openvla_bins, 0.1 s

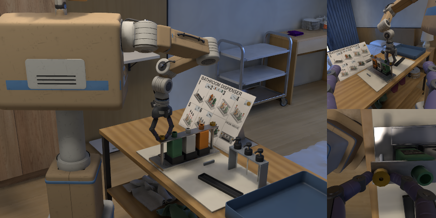R -6 118 1853, 0 93 37, 88 -17 44, 24, tips 0 -21 146, 0 20 147. L -489 -188 1868, 99 12 -11, -16 43 -89, 126, tips 0 75 146, 0 -74 147. Base. Camera 1784, 0 -93 -37

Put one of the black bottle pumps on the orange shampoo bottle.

128 128 128 128 128 128 15 128 133 126 128 121 125 128 128 128 128 128 128 255 128 128 128 128 128 128 128 128 128
